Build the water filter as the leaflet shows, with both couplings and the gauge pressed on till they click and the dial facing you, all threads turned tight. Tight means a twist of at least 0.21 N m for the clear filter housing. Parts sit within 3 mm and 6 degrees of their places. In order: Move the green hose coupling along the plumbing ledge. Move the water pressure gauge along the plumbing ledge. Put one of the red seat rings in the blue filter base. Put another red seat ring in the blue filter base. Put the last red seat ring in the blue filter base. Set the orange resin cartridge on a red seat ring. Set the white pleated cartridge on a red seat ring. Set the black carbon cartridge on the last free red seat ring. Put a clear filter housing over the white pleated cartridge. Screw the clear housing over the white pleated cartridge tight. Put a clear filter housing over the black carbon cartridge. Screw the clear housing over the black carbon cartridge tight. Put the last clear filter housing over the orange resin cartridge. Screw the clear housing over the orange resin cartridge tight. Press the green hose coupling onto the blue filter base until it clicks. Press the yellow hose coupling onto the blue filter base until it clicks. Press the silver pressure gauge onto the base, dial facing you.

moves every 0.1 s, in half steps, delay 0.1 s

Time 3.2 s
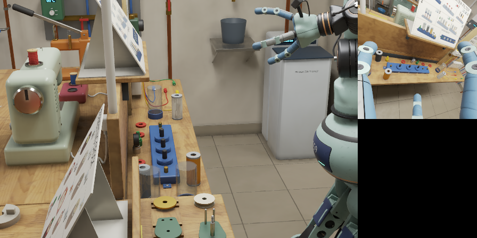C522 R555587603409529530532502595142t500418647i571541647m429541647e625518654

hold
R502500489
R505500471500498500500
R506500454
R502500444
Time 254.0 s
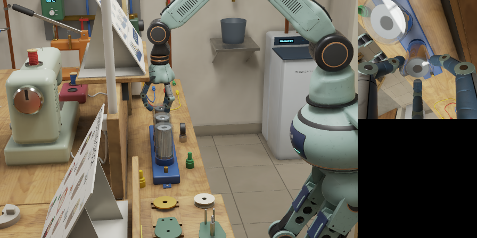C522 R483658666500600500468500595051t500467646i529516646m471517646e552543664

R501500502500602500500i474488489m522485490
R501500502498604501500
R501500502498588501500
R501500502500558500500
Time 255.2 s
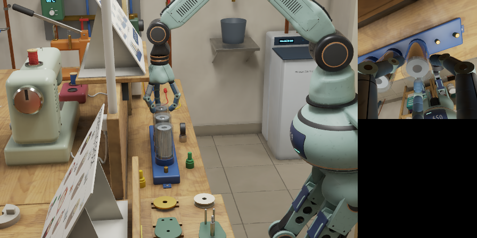C522 R483658666500600499576500564051t500466646i530515646m472518646e552543664

R501500502500514500500
R501500502500512500500i472492489m519482490
R500500500500498500500
Ri470494489m517480491
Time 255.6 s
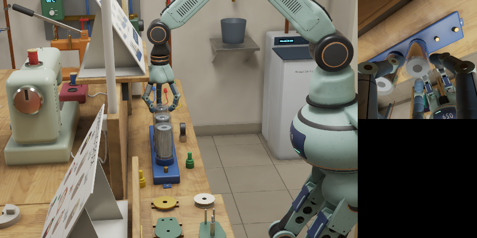C522 R483658666500600499580500560051t500466646i531514646m473519646e552543664

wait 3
Rt500513496i482493494m513489495
Rt500503499i495499499m503497499
Rt500498500i501501500m499501500
Rt500497500i502502500m497501500
Rt500494500i505504500m494503500
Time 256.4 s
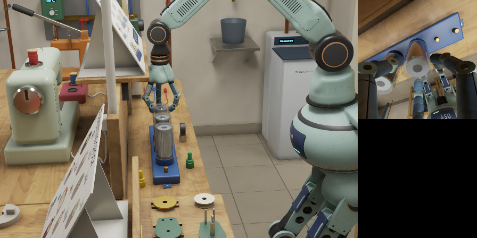C522 R483658666500600499579500561056t500464646i533515646m471520646e552543664

Rt500493500i505506500m492502500
Rt500495500i503504500
hold
R500498500500494500500i500501500m499500500
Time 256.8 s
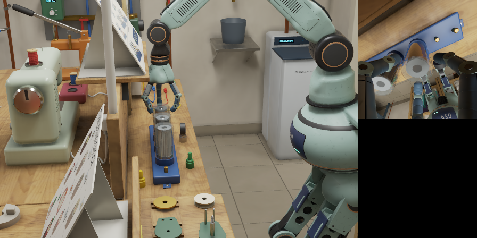C522 R483658666500600499580500560068t500458646i537520646m464522646e552543664

R500494500500480500500
R500492500500460500500
R500494500500432500500
R500498500500406500500
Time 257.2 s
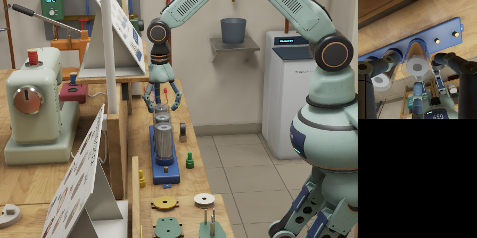C522 R483657666501600499565500576068t500458646i537521646m464522646e553543664

R498500501500396500500
R500500500500396500500
R500500500500396500500
R500500500500396500500
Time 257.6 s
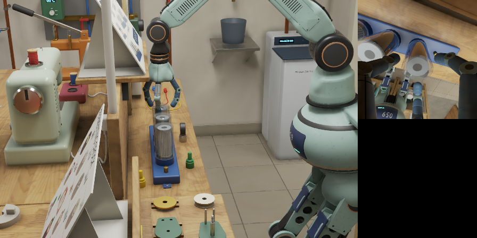C522 R483657666501600500494501600068t500458646i537521646m464522646e553543664

R500500500500394500500
R500500500500394500500
R500500500500398500500
R500500500500410500500
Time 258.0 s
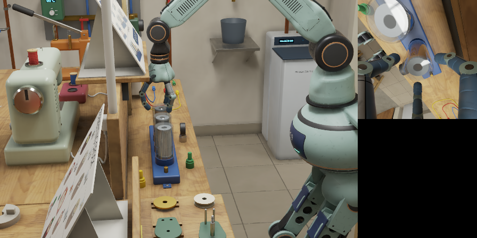C522 R483657666501600500425501566068t500458646i537521646m464522646e553543664

R500500500500448500500
hold
hold
R501482502499500510500t500502500i498499500m501499500
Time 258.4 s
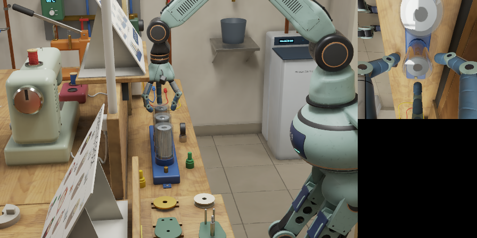C522 R483657666501600500408501539068t500458646i537521646m464522646e553543664

R504466500499500517500t500507501i494497501m506496501
R515456493498500515500t500505500i493496499m506496500
R525460487496502509500t500503500i497498500m503498500
R534472479493512511500t500505500i495498500m504497500
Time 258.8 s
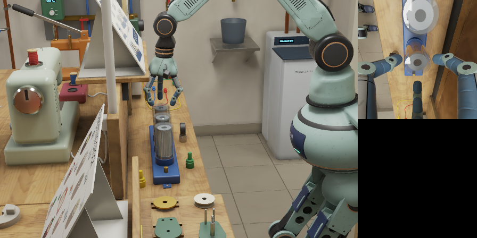C522 R485650665491600498408492539057t500463647i531518646m468519646e562535664

R541486474491522515500t500504499i496498499m504497499
R544494472487526517500t500511497i486492496m514492496
R543502468486528519500t500503499i496498499m503498499
R540510463486530519500t500509498i489494497m510494497
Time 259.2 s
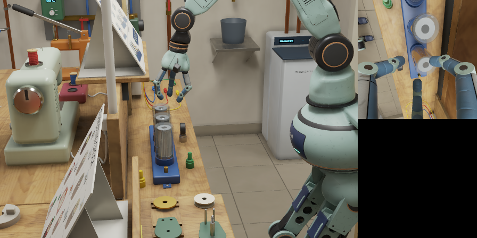C522 R494647658476597493419484556037t500472645i522513644m478513644e573528662

R536516460487530517500t500496502i506503502m495503502
R532520461487530517500t500496502i506503502m495503502
R528526458487530517500
R527532457489532516500
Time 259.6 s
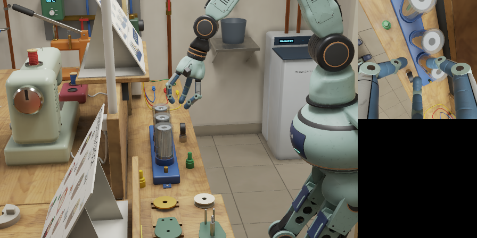C522 R500651651464593491434481573044t500469646i526515646m474515646e578526660

R526536455490532518500
R525542453493532519500
R527546452496532519500
R526552451498530520500
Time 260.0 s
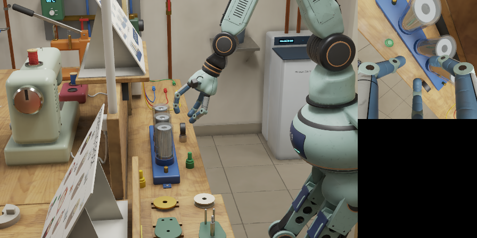C522 R507660640448586498460478589048t500468647i527516646m473516646e574528653

R527556450501528521500
R528560451507522522500
R529562453509518522500
R525554461510512520500
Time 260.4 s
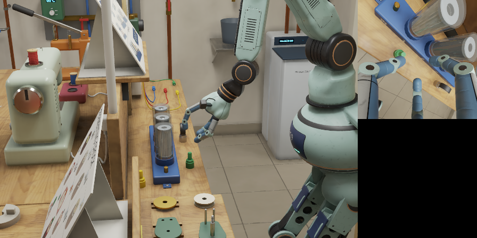C522 R512671632438578510478471593048t500468647i528516646m473516646e563540635

R518544469508506516500
R511524484505502508500
hold
hold
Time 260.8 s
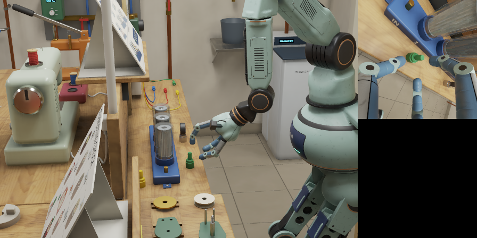C522 R515679627431571517486464592048t500468647i528516646m473516646e559548625

hold
R488516503
R477532508
R469540510
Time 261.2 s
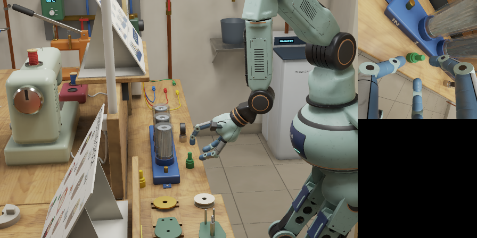C522 R513681627431571516485464592048t500468647i528516646m473516646e556551624

R466538510498498501500
R471530507
R479520504
R490510504
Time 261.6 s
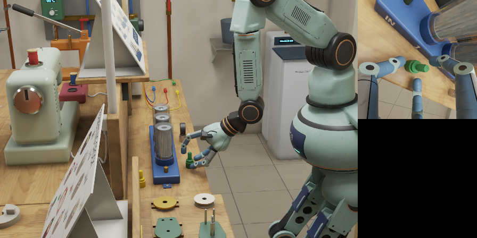C522 R506688629431571516485465592048t500468647i528516646m473516646e550558625

hold
hold
hold
Rt500512500i490495500m509495500
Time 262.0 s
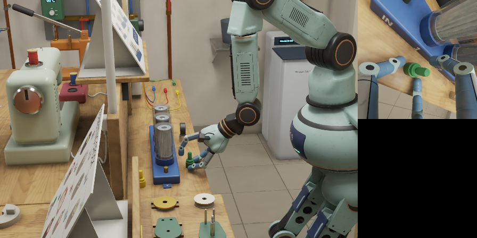C522 R506689629431570515485465592047t500468647i527516646m473516646e549558625

hold
Rt500512500i490494500m510494500
Ri496497500m509495500
Rt500500499i496497500m499500500
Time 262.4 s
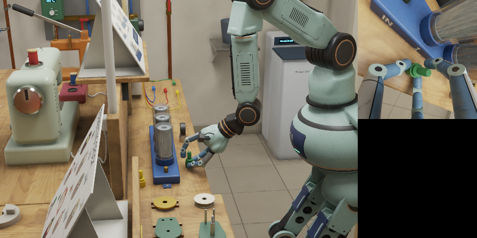C522 R506689629431570515485465592026t500480647i518510647m481512647e549558625

Rt500502499i499500500m501499499
Rt500507497i494497497m506495496
Rt500511496i490495494m512492494
Rt500512495i488493493m515490492
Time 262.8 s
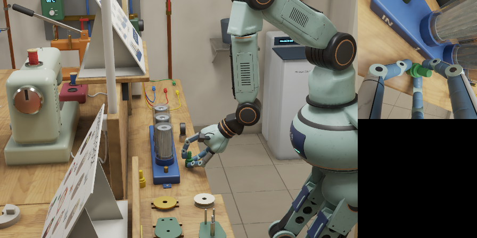C522 R506689629431570515485465592021t500482646i514508645m482511646e549558625

Rt500510496i492495496m513491494
Rt500507497i495497498m510493495
hold
hold
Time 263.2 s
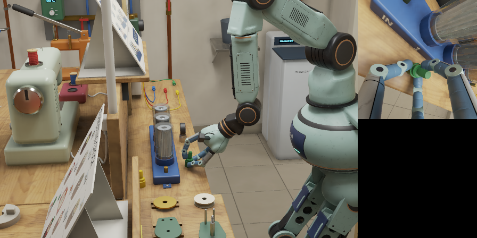C522 R506689629431570515485465592021t500482646i514508645m482512646e549558625

Rm510492495
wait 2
R500482500
R501468497
R501470487499498498500
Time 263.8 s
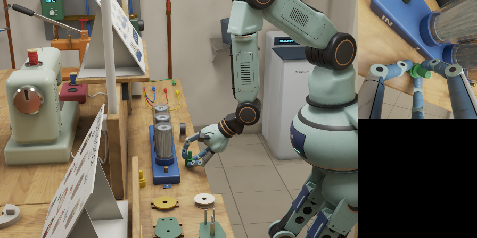C522 R506686629431570515485465592021t500482646i514508645m482512646e551555627

R500480474501496497500
R499478453501490497500
R493470436500484496500
R479466430500482493500i494498497m509491495
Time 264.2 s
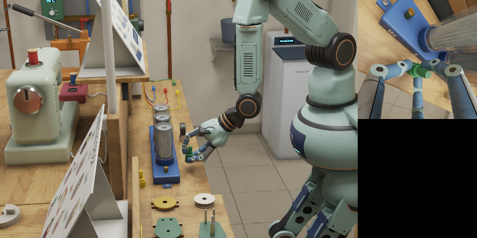C522 R506681621431572512479465591021t500482646i514508645m482512646e557550626

R464466433500480493500
R447476446500480493500
R435488465500482493500
R437498483498486494500
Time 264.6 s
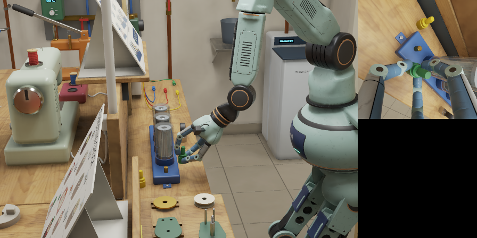C522 R497675608434575503465466587021t500481646i514508645m482511646e558547628

R450506496498490497500t500510496i493497497m512491494
R471506499t500509497i494498498m511492495
R490502499500498500500t500508497i495498498m510492495
hold
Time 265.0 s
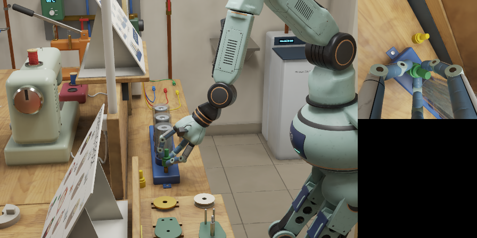C522 R488676606436577498459468585021t500482647i514509645m482511646e555549630

hold
hold
R498504501502500499500
R499508503503500498500
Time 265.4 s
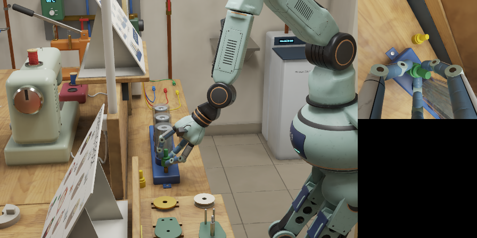C522 R488677607436577499458467585021t500482647i514509645m482511646e555549630

R499510503
R500512500
R500512500
R500510500
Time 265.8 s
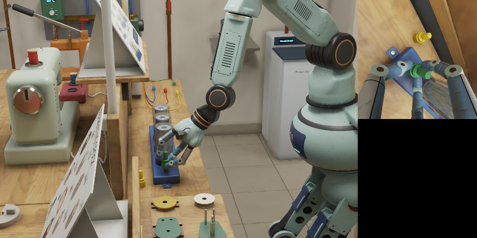C522 R488679607437578499458467584021t500482647i514509645m482511646e554551629

R500510500
R500512500
R500514500t500509496i493497497m512490494
R500498500i491495496m512489493
